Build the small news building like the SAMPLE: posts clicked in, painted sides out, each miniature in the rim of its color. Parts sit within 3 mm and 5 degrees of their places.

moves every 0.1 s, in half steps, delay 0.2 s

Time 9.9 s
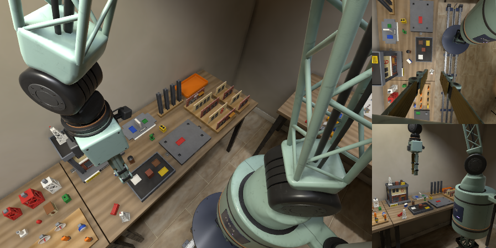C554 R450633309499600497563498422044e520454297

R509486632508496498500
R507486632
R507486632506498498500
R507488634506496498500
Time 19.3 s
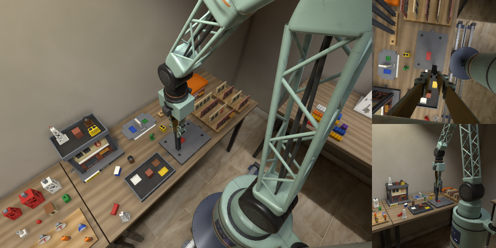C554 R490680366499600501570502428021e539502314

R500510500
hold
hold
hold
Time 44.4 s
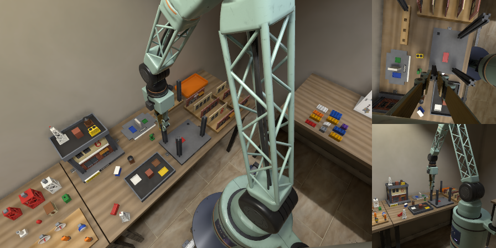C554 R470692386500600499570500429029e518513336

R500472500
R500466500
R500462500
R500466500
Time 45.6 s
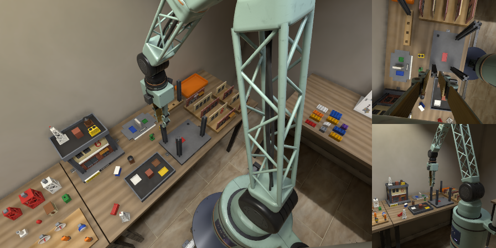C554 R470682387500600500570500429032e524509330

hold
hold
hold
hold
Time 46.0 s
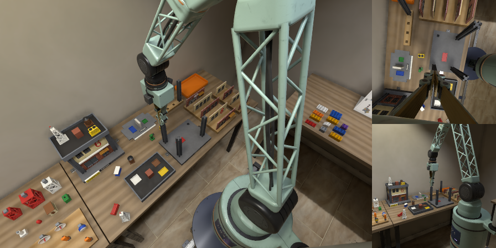C554 R470682387500600500570500429000e524509330

R500504500
R500510500
R500516500
R500518500
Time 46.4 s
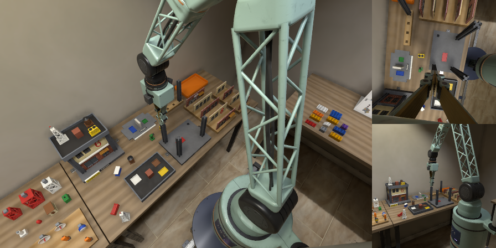C554 R470682387500600500570500429000e523509330

R500518500
R500518500
R500522498
R500528500
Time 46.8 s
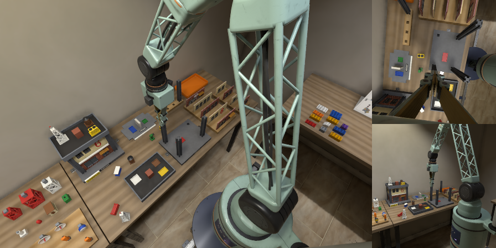C554 R470684387500600500570500429000e522510331

R500532500
R500534500
R500536498
hold
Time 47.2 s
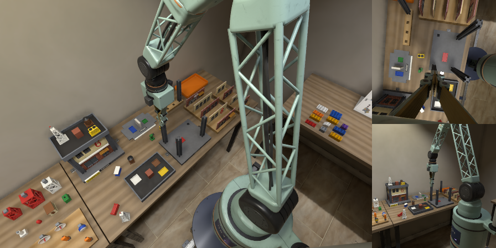C554 R470684387500600500570500429000e522510332

hold
R500536500
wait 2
R500522498
R500506500500500500538
R500476502
R502446510
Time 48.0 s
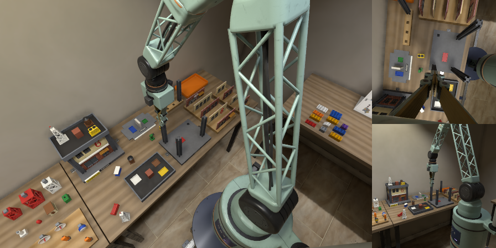C554 R470684387500600500570500429000e522510331

R509434536
R515444572
R522466602
R528478619
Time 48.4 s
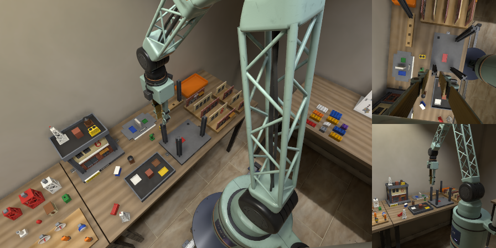C554 R471674392499600500570501429044e528508329

R529492629
R527496631
R527498629
R529498627
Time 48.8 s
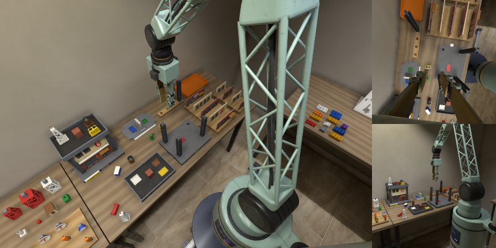C554 R476670416499600498570499429044e528512343

R529496629
R529498631
R527500627
R528506623
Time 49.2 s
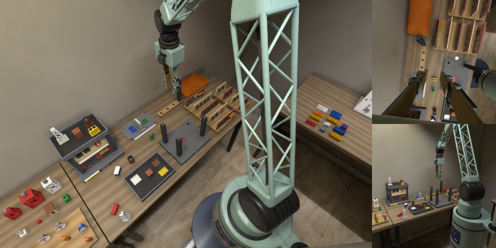C554 R482669441499600498570499429044e528519359

R524514607
R520524588
R513534562
R509540540
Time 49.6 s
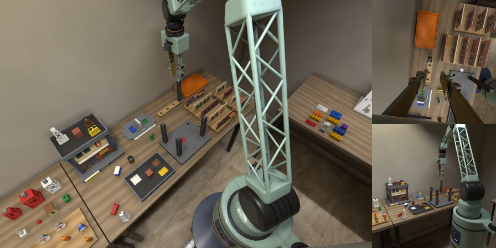C554 R487670465499600498570499429044e528528374

R506534520
R502524508
R500512500
hold
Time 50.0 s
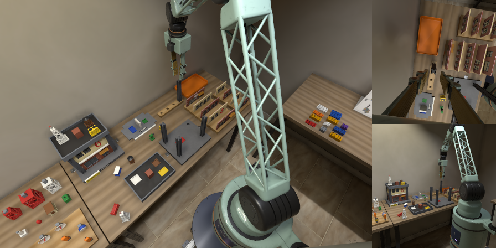C554 R489677472500600499570499429044e527532379

hold
hold
hold
R500514500
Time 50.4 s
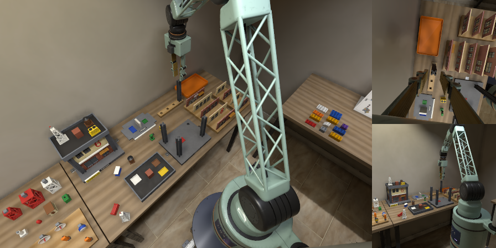C554 R489678472500600500570500429044e527532379

R500532500
R500550500
R500554500
R500544500
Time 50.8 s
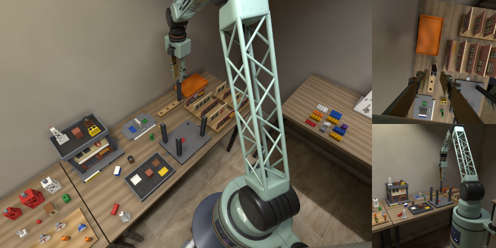C554 R489684472500600500570500429044e526534381

R500526500
R500510500
hold
hold
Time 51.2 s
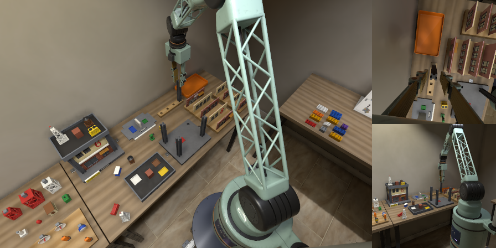C554 R489690472500600500570500429044e525537384

R500500500500500500460
R500500500500500500460
R500500500500500500460
hold
R500500500500500500468
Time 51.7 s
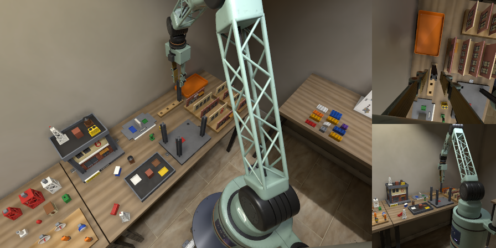C554 R489690472500600500570500429032e525537384

hold
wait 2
R500488500
R500474500
R500452498
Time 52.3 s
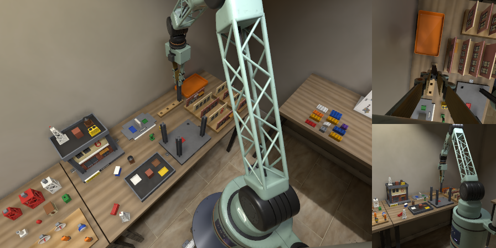C554 R489690472500600500570500429021e525536383

R500438496
R506416478
R513408458
R522422422
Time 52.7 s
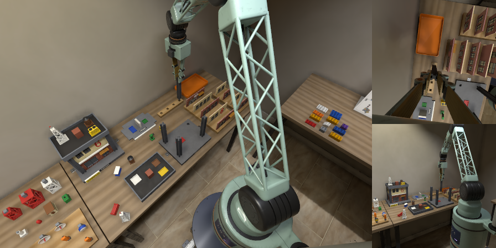C554 R489680471500600500570501429021e528531377

R530450397
R534482379
R537502375
R535524377
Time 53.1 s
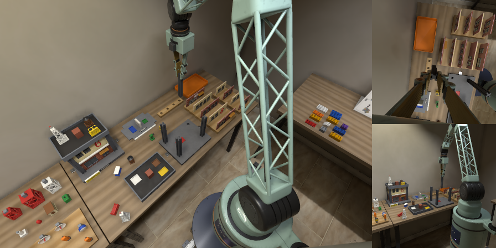C554 R494666454499600502570502429021e535517358

R534534381
R530546399
R524552420
R515556450
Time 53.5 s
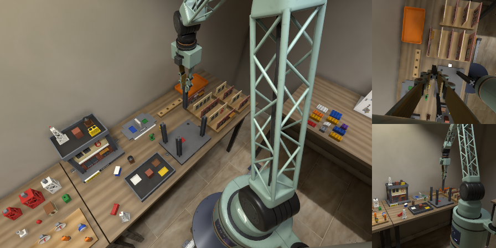C554 R501671429499600502570502429021e539510344

R509552472
R502540488
R500526496
hold
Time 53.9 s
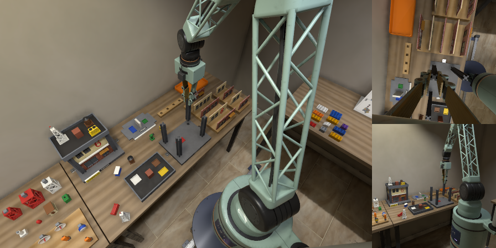C554 R503682420500600500570500429021e538512347

R502504500
hold
hold
hold
